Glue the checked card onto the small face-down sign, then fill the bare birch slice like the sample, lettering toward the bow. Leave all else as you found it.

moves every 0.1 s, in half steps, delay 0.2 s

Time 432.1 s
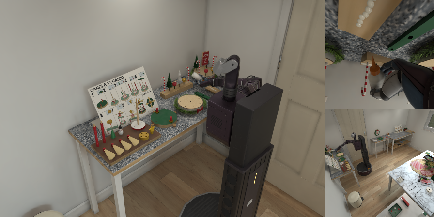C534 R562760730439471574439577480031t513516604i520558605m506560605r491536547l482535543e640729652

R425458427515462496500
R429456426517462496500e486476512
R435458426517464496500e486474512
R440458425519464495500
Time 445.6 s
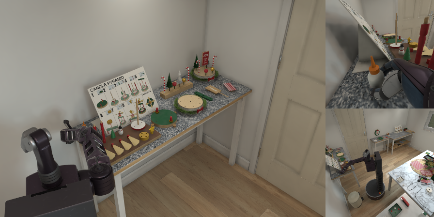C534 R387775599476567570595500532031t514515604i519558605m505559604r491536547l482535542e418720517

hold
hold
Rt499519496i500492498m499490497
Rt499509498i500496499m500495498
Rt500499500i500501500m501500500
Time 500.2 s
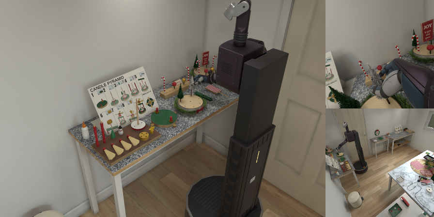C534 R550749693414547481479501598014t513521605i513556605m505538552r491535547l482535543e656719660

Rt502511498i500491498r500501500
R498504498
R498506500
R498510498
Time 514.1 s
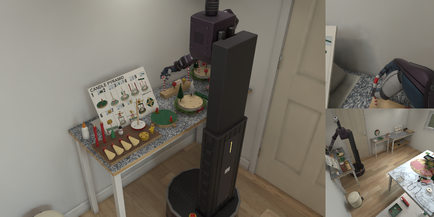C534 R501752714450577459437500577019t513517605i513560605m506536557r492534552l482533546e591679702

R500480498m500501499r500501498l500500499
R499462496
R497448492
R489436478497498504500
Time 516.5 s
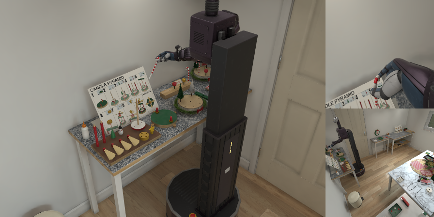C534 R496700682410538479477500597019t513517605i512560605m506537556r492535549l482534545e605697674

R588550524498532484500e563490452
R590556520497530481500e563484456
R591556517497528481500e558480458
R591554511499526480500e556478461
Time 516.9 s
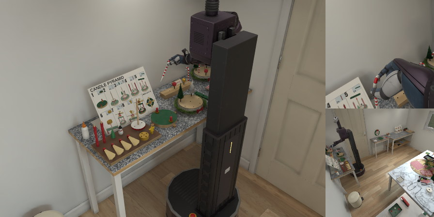C534 R515711688412548501503504600019t513517605i512560605m506537556r492535549l482534545e620696661

R592552507499524480500e553476465
R593552503499524478500e551474467
R593554501497524477500
R591552496497522477500
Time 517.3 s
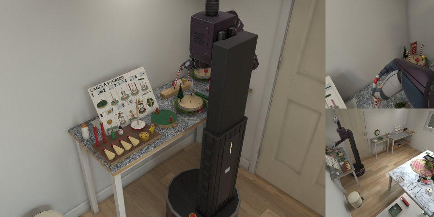C534 R532720690419558513518504598019t513517605i512560605m506537556r492535549l482534545e628692656

R588552494497520477500
R584550493499518478500
R574546492499514480500e527476481
R553536493498510486500e517482490
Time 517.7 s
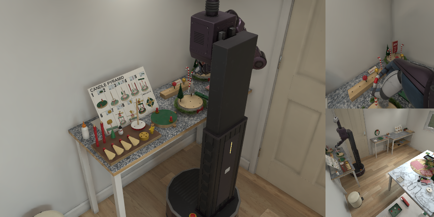C534 R551731690432570522533502594019t513517605i512560605m506537556r492535549l482534545e637687649

R535524495499508490500e511490495
R516512498e505496495
hold
hold
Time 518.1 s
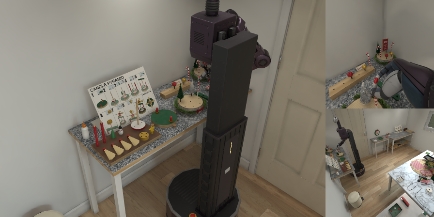C534 R562738689440576526539499592019t513517605i512560605m506537556r492535549l482534545e641683646

R496500499
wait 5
R496500501
hold
hold
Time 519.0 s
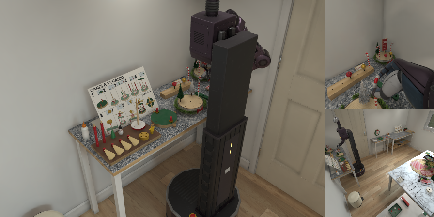C534 R562738689440576526539499592019t513517605i512560605m506537556r492535549l482534545e641683645

hold
R498502500
R503504496
R505506495
R507506495
R505508497
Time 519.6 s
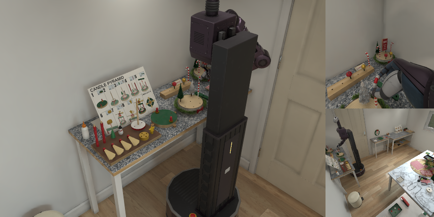C534 R562738689440576526539499592019t513517605i512560605m506537556r492535549l482534545e641683645

R500508498
R498508500
R498506502
R498504502
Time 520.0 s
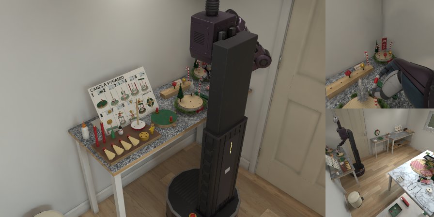C534 R564740688440576526539499592019t513517605i512560605m506537556r492535549l482534545e642683644

hold
R496502499
R498504502
R498504502
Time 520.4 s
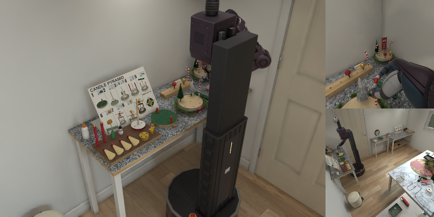C534 R564741688440576526539499592019t513517605i512560605m506537556r492535549l482534545e641683644

R498504500
hold
R496504499
R498504500
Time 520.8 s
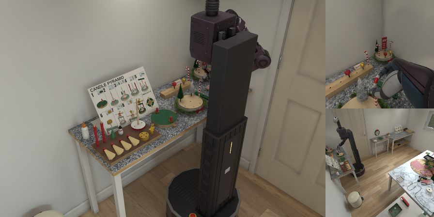C534 R564741688440576526539499592019t513517605i512560605m506537556r492535549l482534545e641683644

R498506500
R498508500
R498510500
R498510500
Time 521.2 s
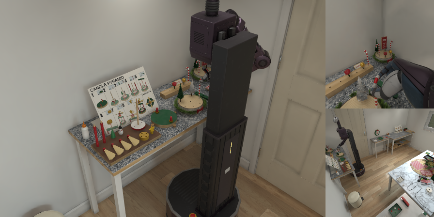C534 R564742688440576526539499592019t513517605i512560605m506537556r492535549l482534545e641683644

R496510499
R496512499
R498512500
R498512500
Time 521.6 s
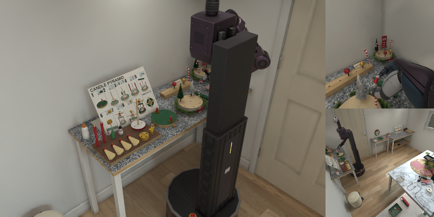C534 R564744688440576526539499592019t513517605i512560605m506537556r492535549l482534545e640684644

R498510502
R496512499
R498512500
R498512500e497502508
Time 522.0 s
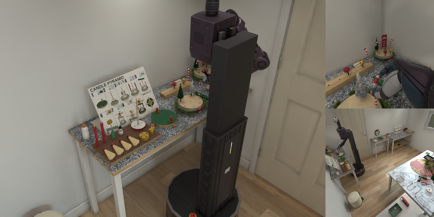C534 R564747688440576526539499592019t513517605i512560605m506537556r492535549l482534545e639685643

R498512500
R498510500
R496496499
hold
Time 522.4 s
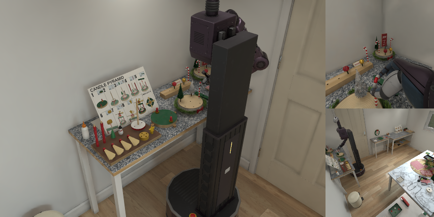C534 R564749688440576527539499592019t513517605i512560605m506537556r492535549l482534545e639686644

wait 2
R498500500
hold
Rt500503499i501496499
Rt500501500i500499500
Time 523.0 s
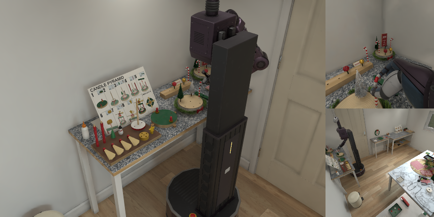C534 R564748688440576526539499592019t513517605i512560605m506537556r492535549l482534545e639685644

Rt500498500i500502500
Rt500496500i500504500
Rt500491500i500510500m500500501r500500501l500500501
Rm500499504r500498502l500499503
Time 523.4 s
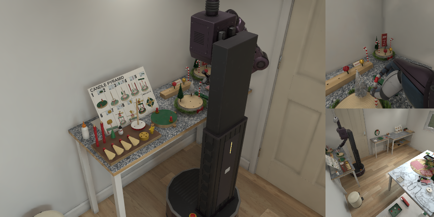C534 R564748688440576526539499592022t513515605i512562605m506537556r492535549l482534545e639685644

Rt500495500m500500505r500498503
Ri500502500m500500505r500498503l500499503
Rr500500502l500500503
Rr500500502l500500501
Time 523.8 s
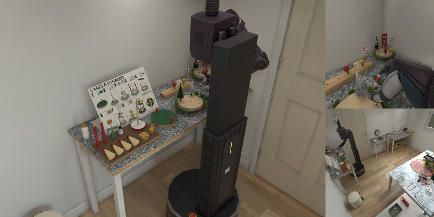C534 R564748688440576526539499592033t513508605i512571605m506537560r492533552l482533547e639685644

Rl500500502
Rr500500502
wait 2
R505494497r500501501
R511484495
R519470495498498498500
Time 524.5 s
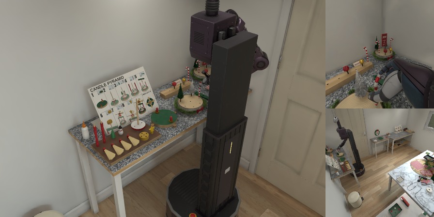C534 R564748688440576526539499592033t513508604i512571605m506537562r492533555l482533550e639685644

R522458499499494496500
R520454515497488492500
R509458534496480487500
R493468553496472483500
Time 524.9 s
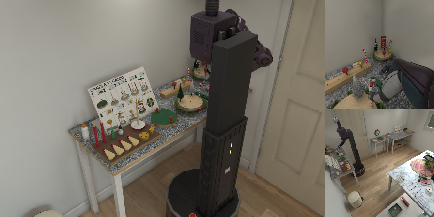C534 R569741688441578523536499593033t513508604i512571605m506537562r492534556l482533550e645679647

R481476568497468481500e503464613
R471484577495466479500
R467488578497464477500
R465492576499464478500
